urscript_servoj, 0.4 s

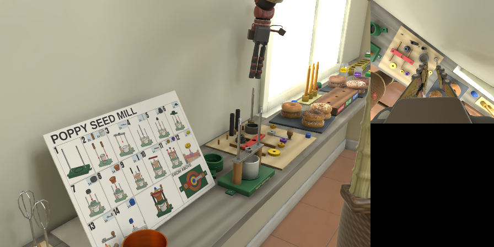R joints -25 35 13 62 6 68 -70, 692 336 241, -2 9 -100, 100 5 -1, 24. Torso joints 245. Base. Camera -708 540 564, 93 5 -36, 5 -100 -1
servoj([-0.4336, 0.6188, 0.2263, 1.0781, 0.1006, 1.1897, -1.2260])
rq_move(209)
set_torso([0.245])
set_base([0.000, 0.000, 0.0000])

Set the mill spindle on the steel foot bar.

servoj([-0.4182, 0.6700, 0.2332, 1.0459, 0.1067, 1.1511, -1.2036])
set_base([0.000, 0.000, -0.0001])
